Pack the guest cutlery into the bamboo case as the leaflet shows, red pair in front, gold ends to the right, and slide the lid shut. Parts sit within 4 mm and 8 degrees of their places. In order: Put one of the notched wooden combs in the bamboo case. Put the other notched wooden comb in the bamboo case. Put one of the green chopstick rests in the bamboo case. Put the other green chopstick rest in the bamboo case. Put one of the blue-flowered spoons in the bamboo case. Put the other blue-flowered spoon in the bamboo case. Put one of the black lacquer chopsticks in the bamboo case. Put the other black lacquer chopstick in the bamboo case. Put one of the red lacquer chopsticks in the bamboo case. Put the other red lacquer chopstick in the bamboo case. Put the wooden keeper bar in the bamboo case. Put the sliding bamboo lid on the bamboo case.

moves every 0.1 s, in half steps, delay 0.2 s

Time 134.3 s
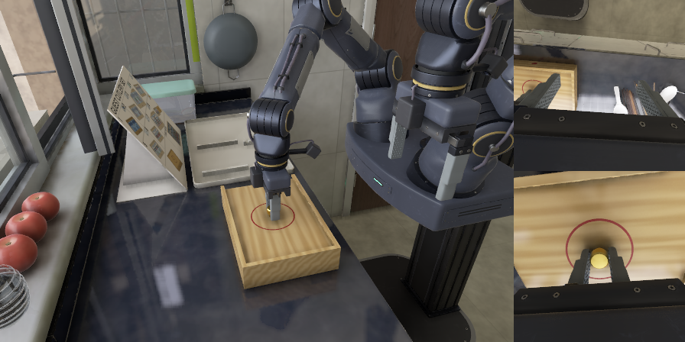C531 R502626405500600501522501403025e531528466 L555575361500600500523500403110e629500382

hold
hold
R501490502
R501478502
R502454501
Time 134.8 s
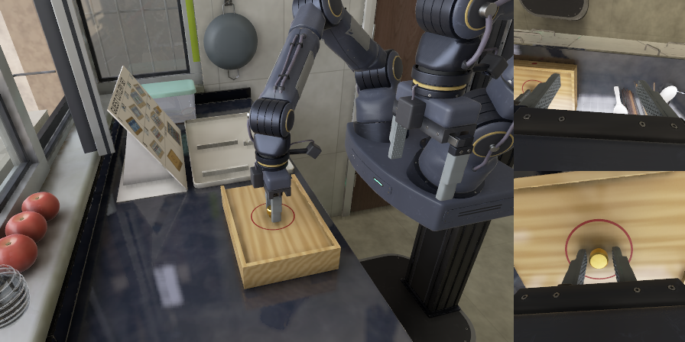C531 R502626405500600501522501403036e531528466 L555575361500600500523500403110e629500382

R507436502
R520426507
R538428511
R542442512
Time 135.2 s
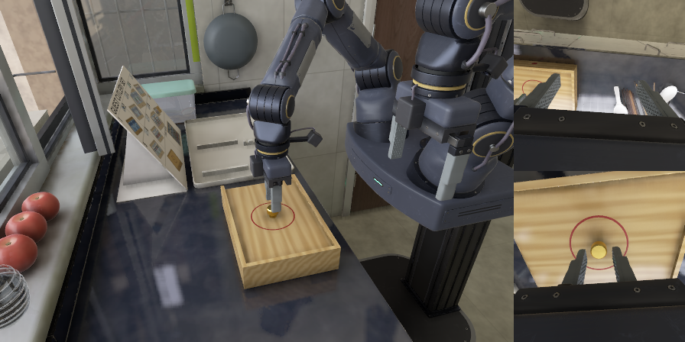C531 R502617405500600501522501403036e533524468 L555575361500600500523500403110e629500382

R540458510
R529474509
R519484508
R510490506
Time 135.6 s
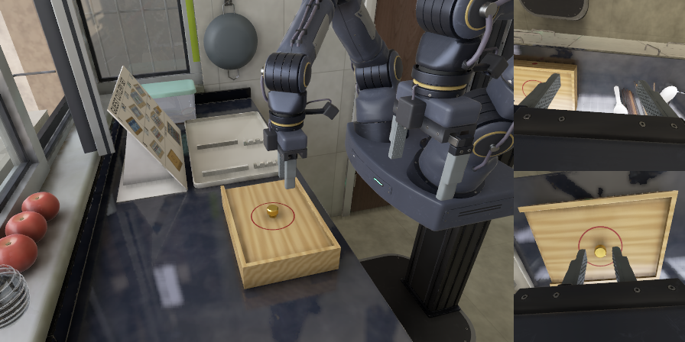C531 R511604407500600501522501403036e540515473 L555575361500600500523500403110e629500382

hold
hold
R501500502
hold
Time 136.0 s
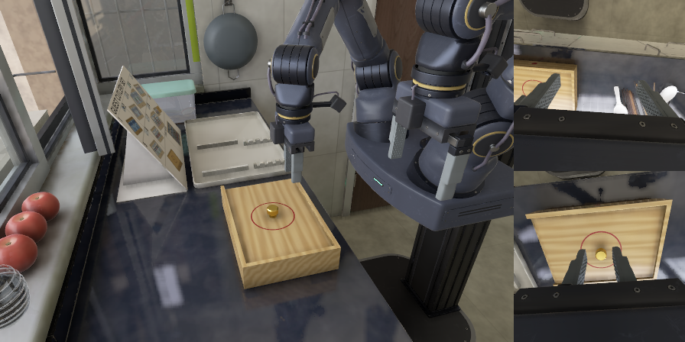C531 R513602407500600501522501403036e540514474 L555575361500600500523500403110e629500382

hold
hold
R501498504
hold
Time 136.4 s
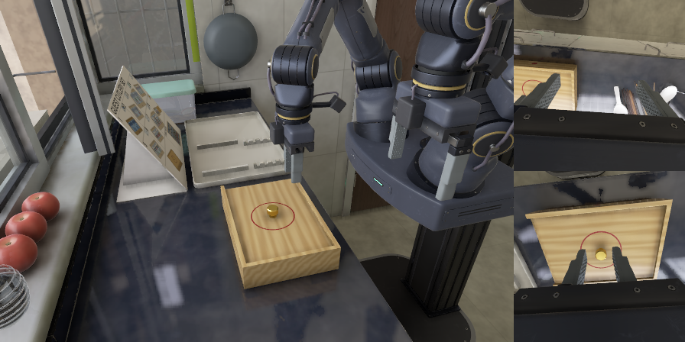C531 R513602407500600501522501403036e540514474 L555575361500600500523500403110e629500382

hold
hold
hold
hold
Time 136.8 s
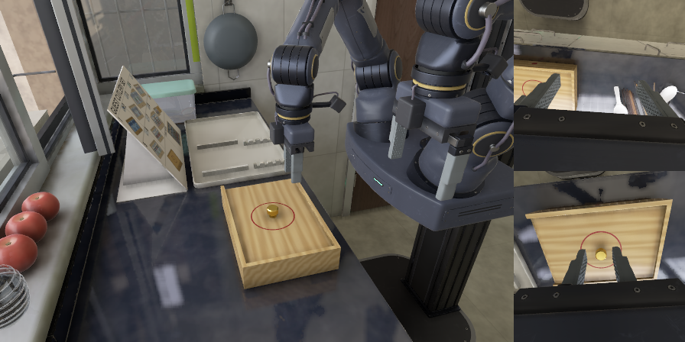C531 R512602407500600501522501403036e540514474 L555575361500600500523500403110e629500382

done
